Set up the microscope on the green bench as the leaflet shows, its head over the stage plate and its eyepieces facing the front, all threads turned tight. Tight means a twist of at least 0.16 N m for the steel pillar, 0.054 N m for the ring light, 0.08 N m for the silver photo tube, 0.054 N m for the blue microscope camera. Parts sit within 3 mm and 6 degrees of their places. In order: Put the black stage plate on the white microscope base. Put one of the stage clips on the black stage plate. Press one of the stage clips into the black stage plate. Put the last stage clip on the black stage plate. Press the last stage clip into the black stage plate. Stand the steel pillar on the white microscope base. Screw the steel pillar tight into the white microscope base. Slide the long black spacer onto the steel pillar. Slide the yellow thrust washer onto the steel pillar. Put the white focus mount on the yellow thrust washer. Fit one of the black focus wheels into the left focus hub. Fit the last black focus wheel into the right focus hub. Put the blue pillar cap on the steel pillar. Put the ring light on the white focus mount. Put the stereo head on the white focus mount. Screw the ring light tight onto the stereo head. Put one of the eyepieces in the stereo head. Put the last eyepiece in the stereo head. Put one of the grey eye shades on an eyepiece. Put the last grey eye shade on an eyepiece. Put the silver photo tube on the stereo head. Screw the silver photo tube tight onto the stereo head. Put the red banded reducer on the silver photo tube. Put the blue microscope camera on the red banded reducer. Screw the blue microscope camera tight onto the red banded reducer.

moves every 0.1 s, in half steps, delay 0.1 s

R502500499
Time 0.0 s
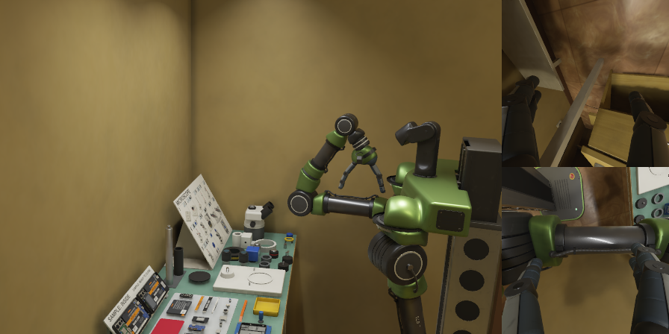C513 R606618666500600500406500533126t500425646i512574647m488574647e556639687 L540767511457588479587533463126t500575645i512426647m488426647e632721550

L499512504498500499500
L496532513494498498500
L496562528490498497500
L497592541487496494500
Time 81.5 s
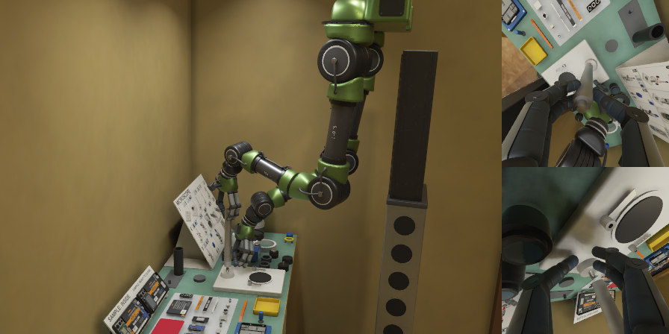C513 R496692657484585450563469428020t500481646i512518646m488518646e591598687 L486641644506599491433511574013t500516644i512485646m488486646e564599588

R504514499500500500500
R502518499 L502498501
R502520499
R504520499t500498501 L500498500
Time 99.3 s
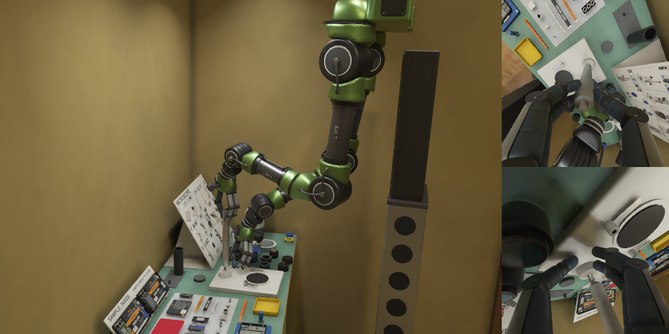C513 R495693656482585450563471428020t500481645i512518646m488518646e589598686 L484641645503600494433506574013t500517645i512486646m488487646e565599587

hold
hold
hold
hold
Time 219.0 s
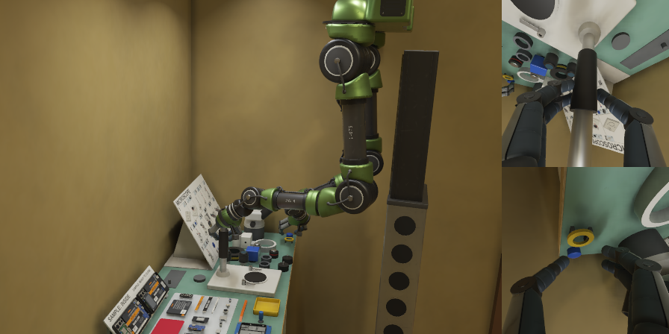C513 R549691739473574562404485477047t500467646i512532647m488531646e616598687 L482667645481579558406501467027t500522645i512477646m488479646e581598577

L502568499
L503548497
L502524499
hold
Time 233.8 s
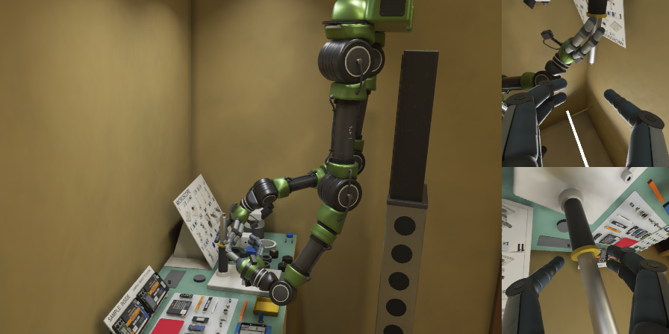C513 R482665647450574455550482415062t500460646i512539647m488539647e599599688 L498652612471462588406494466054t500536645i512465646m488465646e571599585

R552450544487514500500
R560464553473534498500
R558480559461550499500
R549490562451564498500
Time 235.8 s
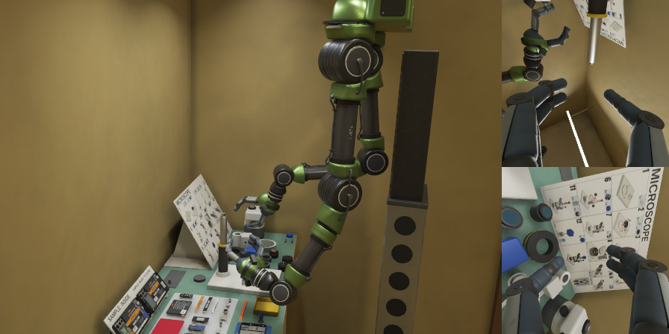C513 R498660697421557523451419531062t500460646i512539647m488539647e619598689 L499652612471462588406494466054t500536645i512465646m488465646e571599585

R505506556452572492500
R507508556452572492500
R507508556452572492500
R509510557453572490500
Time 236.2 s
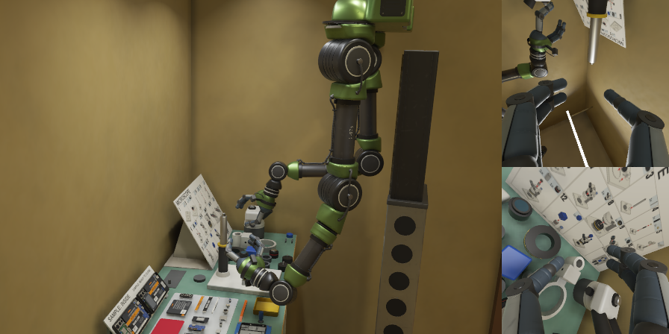C513 R499661705434567535466433566062t500460646i512539647m488539647e614599688 L499652612471462588406494466054t500536645i512465646m488465646e571599585

R509512557453572490500
R508514559453572490500
R509518557455570491500
R509524555457566492500
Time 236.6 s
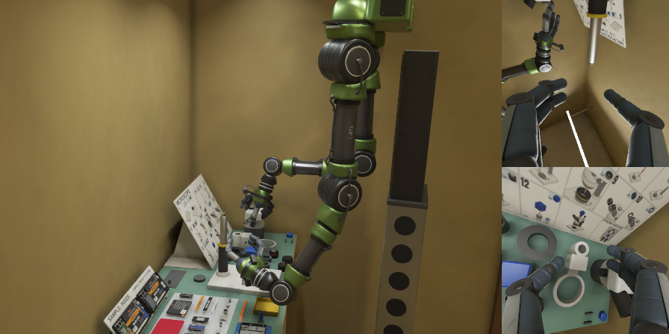C513 R501664715454581538496456590062t500460646i512539647m488539647e608599688 L498652612471462588406494466054t500536645i512465646m488465646e571599585

R508534544464552494500
R506542529476534497500
R504540514
R503526503496506499500
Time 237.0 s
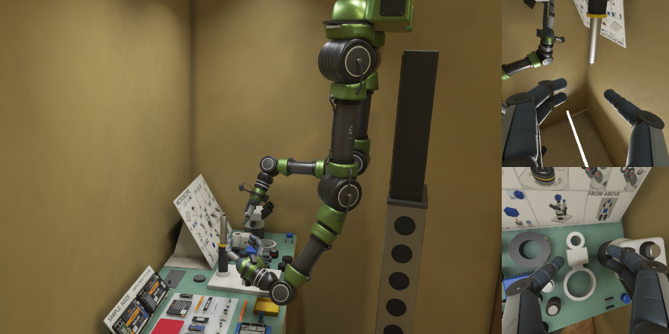C513 R502671722468589532523475594062t500460646i512539647m488539647e603599690 L498652612471462588406494466054t500536645i512465646m488465646e571599585

R502510499500502500500
hold
hold
hold
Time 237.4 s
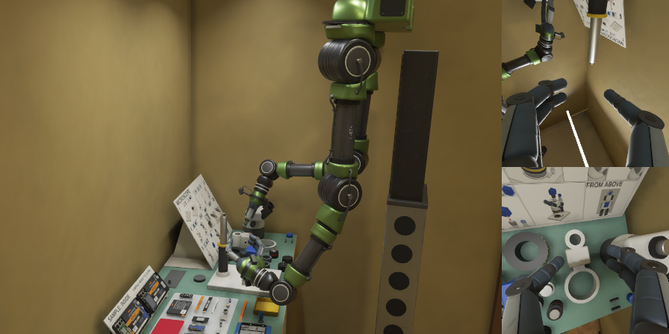C513 R502672722468589532524475594062t500460646i512539647m488539647e603599690 L499652612471462588406494466054t500536645i512465646m488465646e571599585

R502516501
R502534501
R502548499
R501552498
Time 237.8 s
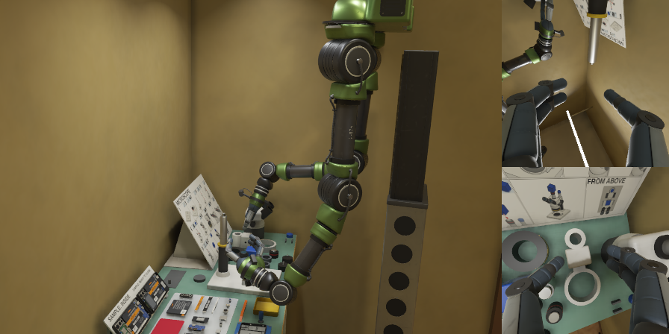C513 R502678722468589532524475594062t500460646i512539647m488539647e601599690 L498652612471462588406494466054t500536645i512465646m488465646e571599585

R501552498
R502552501
R502552499
R502552501
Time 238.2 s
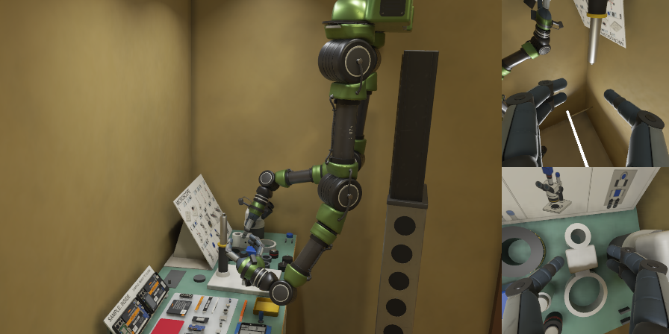C513 R502687722468589532523475594062t500460646i512539647m488539647e599599691 L498652612471462588406494466054t500536645i512465646m488465646e571599585

R501550498
R502544499
R502528499
hold
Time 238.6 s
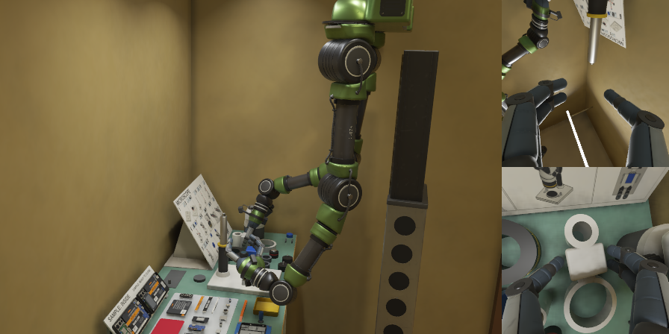C513 R502694722468589532523475594062t500460646i512539647m488539647e595599693 L498652612471462588406494466054t500536645i512465646m488465646e571599585

R502502501
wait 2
Rt500505500i500495500m500495500
hold
Rt500505500i500495500m500495500
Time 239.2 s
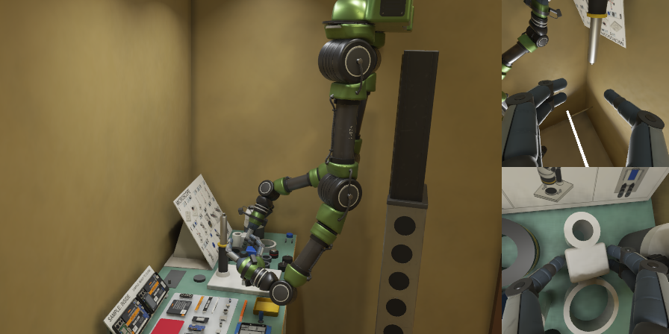C513 R502694722468589532523475594059t500462646i512538647m488537647e595599693 L499652612471462588406494466054t500536645i512465646m488465646e571599585

Rt500505500i500495500m500495500
Rt500501500i500495500m500495500
Ri500495500m500499500
Rt500508498i500495499m500495499
Rt500522494i500486497m500485497
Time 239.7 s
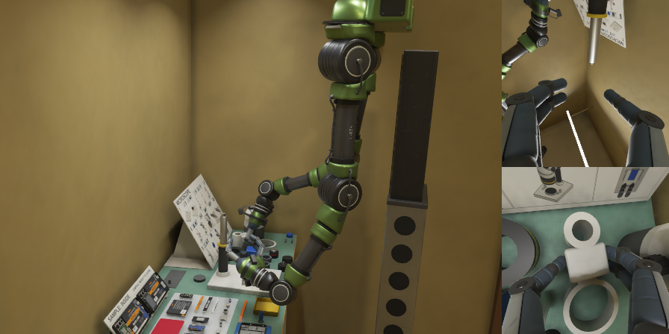C513 R502694722468589532523475594048t500467645i512532647m488532646e595599693 L498652612471462588406494466054t500536645i512465646m488465646e571599585

Rt500534488i500476493m500476493
Rt500535487i500473492m500473492
Rt500534487i500472491m500472492
Rm500472491
R502490499i500471491
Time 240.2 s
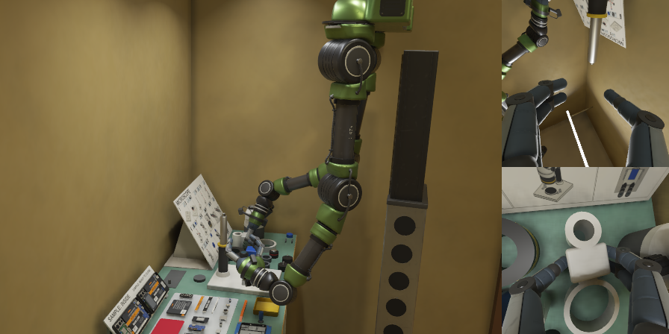C513 R502694722468589532524475594047t500468644i512532647m488532646e595599693 L498652612471462588406494466054t500536645i512465646m488465646e571599585

R502476499
R502462499
R500456500
R500460500
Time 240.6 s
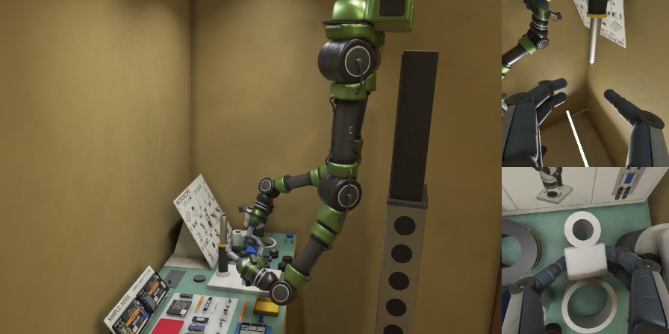C513 R502689722468589532523475594045t500469644i512531647m488531646e597599692 L498652612471462588406494466054t500536645i512465646m488465646e571599585

R500472500
R502484499
hold
hold
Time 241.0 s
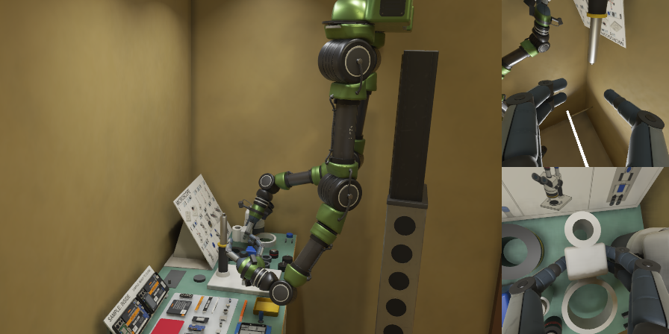C513 R502687722468589532523475594045t500469644i512531647m488531646e598599691 L498652612471462588406494466054t500536645i512465646m488465646e571599585

hold
R502476501
R501454498
R500428492
R497414480
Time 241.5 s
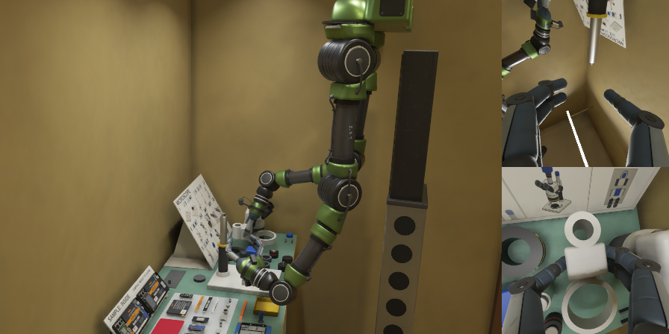C513 R502681722468589532523475594045t500469644i512531647m488531646e600599690 L498652612471462588406494466054t500536645i512465646m488465646e571599585

R496404451498500499500
R490398420498500501500
R485394394
R482394382498500501500
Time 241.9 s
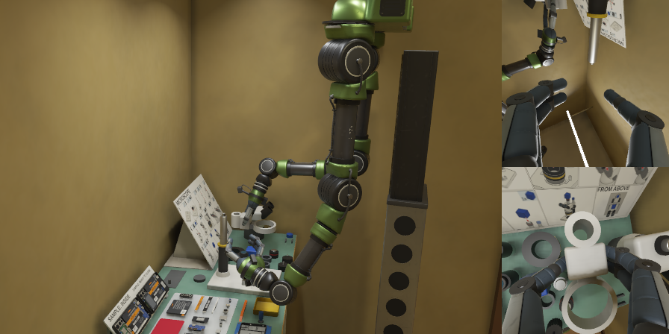C513 R500663708468589531524476594045t500469644i512531647m488531646e606599689 L499652612471462588406494466054t500536645i512465646m488465646e571599585

R482396376496500501500
R485398373495500503500t500531489
R485402373493500502500
R487402371
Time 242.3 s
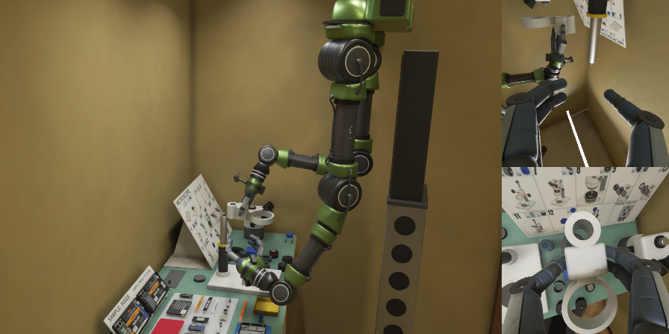C513 R497648690467590529524478595045t500469644i512531647m488531646e606599689 L498652612471462588406494466054t500536645i512465646m488465646e571599585

R488406369494500500500
R489408368494500500500
R488412363494500500500
R488418361494498500500
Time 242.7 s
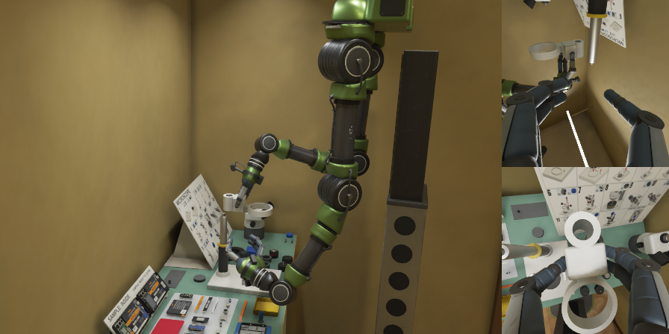C513 R495633668467591527524481595045t500469644i512531647m488531646e599599688 L498652612471462588406494466054t500536645i512465646m488465646e571599585

R490434364494498500500
R491454374494498498500
R495488411494500498500
R498516449
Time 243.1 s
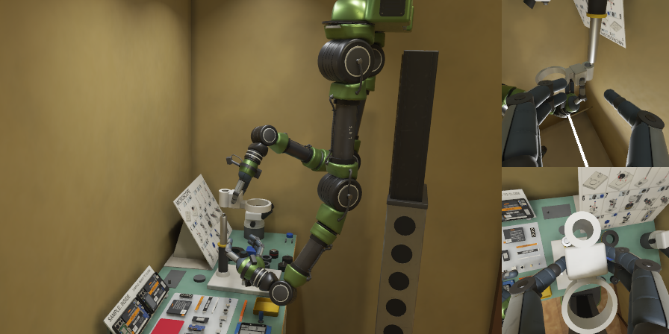C513 R492625645467592524523484596045t500469644i512531647m488531646e590598683 L498652612471462588406494466054t500536645i512465646m488465646e571599585

R501522482
R503514497 L503498503
hold
hold
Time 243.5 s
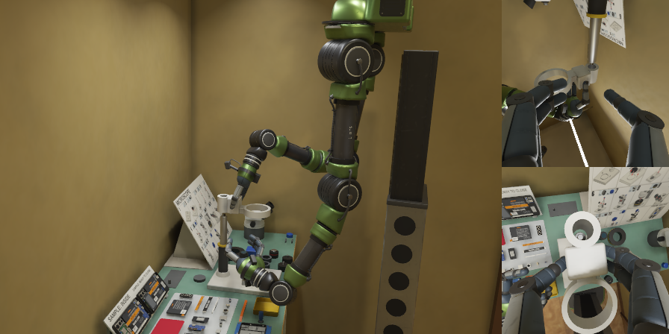C513 R492628644467592523524484596045t500469644i512531647m488531646e590598683 L498652612471462588406494466054t500536645i512465646m488465646e571599585

hold
hold
R504504501
R504512501
R504520501
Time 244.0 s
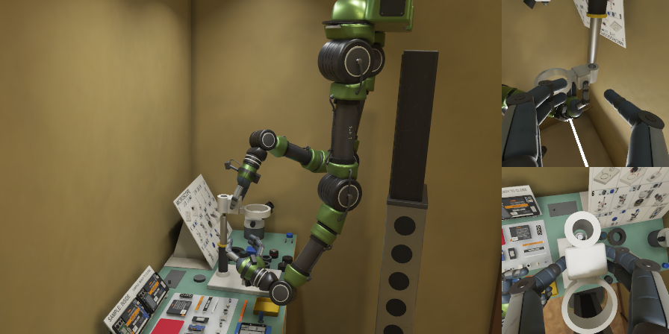C513 R492629644467592523523484596045t500469644i512531647m488531646e590598683 L498652612471462588406494466054t500536645i512465646m488465646e571599585

R504520501
R502518501
R504514499
R502508499
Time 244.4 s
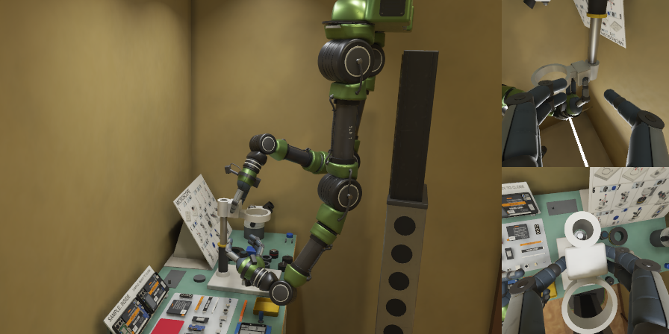C513 R492633644467592523523484596045t500469644i512531647m488531646e591598683 L498652612471462588406494466054t500536645i512465646m488465646e571599585

hold
hold
hold
R504508501
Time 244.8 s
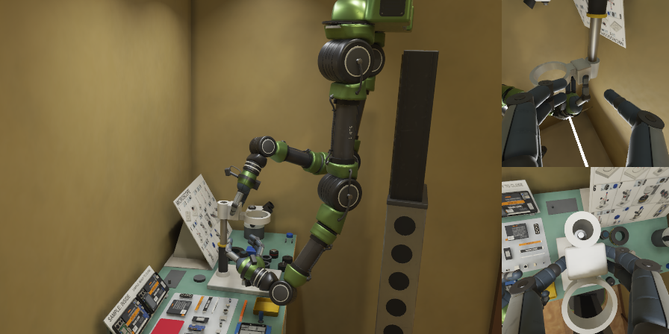C513 R492634644467592523523484596045t500469644i512531647m488531646e591598683 L498652612471462588406494466054t500536645i512465646m488465646e571599585

R504522501
R504542501
R502556501
R502568501i500472490m500473491
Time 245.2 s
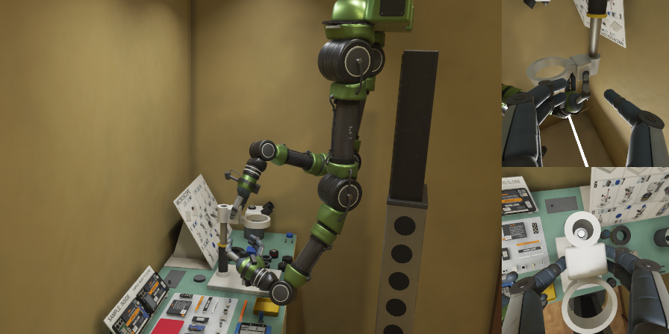C513 R492641644468592523524484596045t500469644i512531647m488531646e592598684 L498652612471462588406494466054t500536645i512465646m488465646e571599585

R504576501
R504576501498498499500
R504574501
R502558501
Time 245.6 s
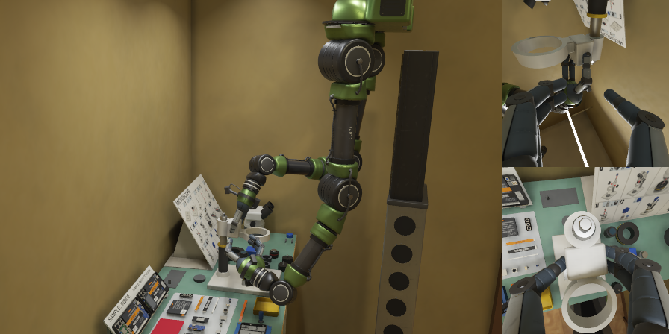C513 R492653644468592522523485596045t500469644i512531646m488531646e593599684 L498652612471462588406494466054t500536645i512465646m488465646e571599585

R502540499
R502520499
hold
hold
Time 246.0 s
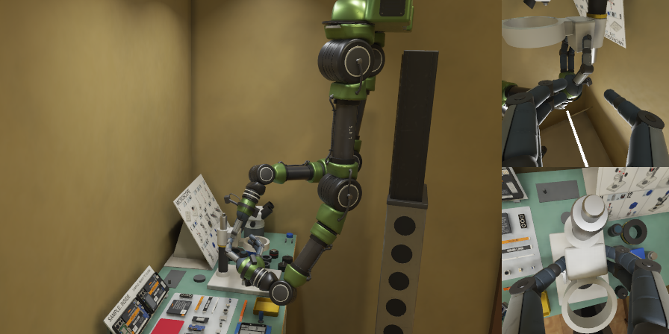C513 R492659644468592522523485596045t500469644i512531646m488531646e593598684 L498652612471462588406494466054t500536645i512465646m488465646e571599585

hold
R502498501t500524493i500479493m500479494 L512496495498508501500
Rt500508499i500492499m500493499 L524494488493518502500
Rt500499500i500501500m500501500 L542490479491532504500
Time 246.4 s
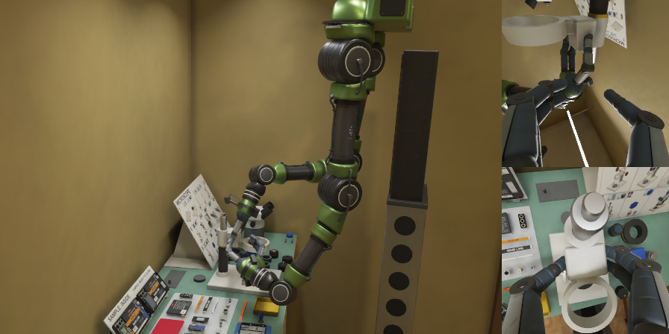C513 R492659644468592522523485596046t500468645i512531646m488531646e593598684 L500651611474463589405493469054t500536645i512465646m488465646e571599585

R504496499t500498500i500502500m500502500 L553490474490542505500
R507480498t500497500i500503500m500503500 L561496470493548508500
R512460495t500497500i500503500m500504500 L558502471497548510500
R520440495498504499500t500494500i500506500m500506500 L549504475500540508500
